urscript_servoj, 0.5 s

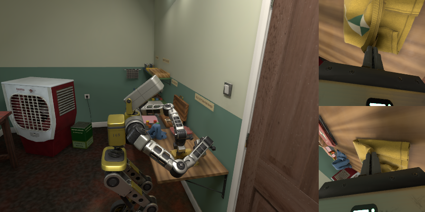R joints 54 33 -48 85 -87 85 37, 482 -84 816, -11 64 -76, 1 -76 -65, 3. L joints 98 -17 -105 76 -82 97 -89, 360 -85 823, 8 38 -92, 1 -93 -38, 2. Torso joints 299. Base. Camera -30 -1246 1570, 19 93 -31, 98 -19 3
servoj([0.9420, 0.5703, -0.8391, 1.4750, -1.5189, 1.4796, 0.6415]) # right
rq_move(249) # right
servoj([1.7125, -0.3016, -1.8407, 1.3231, -1.4303, 1.6946, -1.5616]) # left
rq_move(249) # left
set_torso([0.299])
set_base([0.000, 0.000, 0.0000])

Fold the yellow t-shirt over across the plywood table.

servoj([0.8862, 0.6150, -0.8221, 1.4491, -1.4978, 1.4578, 0.5445]) # right
rq_move(255) # right
servoj([1.6526, -0.4054, -1.8785, 1.1701, -1.4509, 1.6839, -1.6042]) # left
rq_move(245) # left
set_base([0.000, 0.000, -0.0001])
